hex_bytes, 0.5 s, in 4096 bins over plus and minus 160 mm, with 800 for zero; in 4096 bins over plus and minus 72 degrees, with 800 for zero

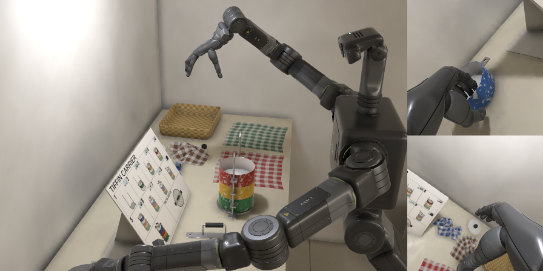R 1 499 1518, 0 100 0, -98 0 20, 96, tips 15 -12 123, 21 106 124, 4 106 125, -13 107 122, -28 104 102. L -272 914 898, -23 97 7, 84 23 -49, 31, tips 16 -23 124, 21 -69 125, 4 -69 125, -13 -69 121, -27 -71 109. Base. Camera 954, 0 44 90, 100 0 0

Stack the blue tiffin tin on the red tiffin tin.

800800800800800800000800800800800800800800800800800800800800800800800800800800800800D407F97BC801800860801800860801800861801800861801800800800
